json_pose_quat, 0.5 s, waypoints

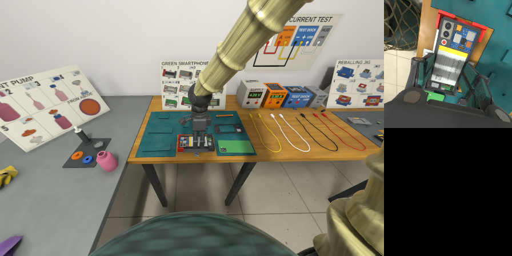R 542 -55 868, 0 0 -100, 100 -4 0, 68. Head -3 43. Camera 133 -5 1320, 73 -4 -68, -5 -100 0
{"arm": {"position": [0.542, -0.055, 0.868], "rotation": [0.001, 0.720, 0.694, -0.001], "gripper": 0.068}, "head": [-0.052, 0.750]}

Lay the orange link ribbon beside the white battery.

{"arm": {"position": [0.542, -0.044, 0.897], "gripper": 0.075}}
